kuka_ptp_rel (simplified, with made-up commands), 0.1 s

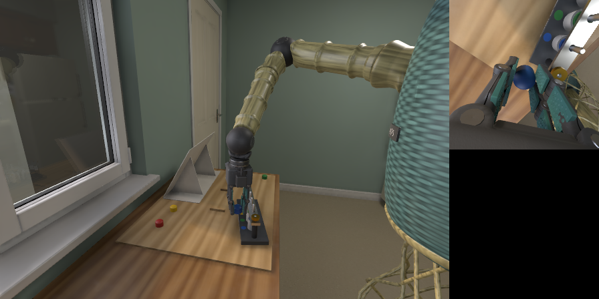R joints 106 31 45 123 -99 -52 -32, 563 -92 164, 1 1 -100, -85 -52 -1, 29. Torso joints 822. Base. Camera 332 539 563, 39 -88 -28, -91 -41 1

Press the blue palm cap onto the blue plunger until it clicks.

PTP_REL {A1 0.61, A2 2.47, A3 -1.12, A4 1.51, A5 -1.36, A6 0.02, A7 1.48}
GRIP(19.2)
SET_torso({t1 1.4})
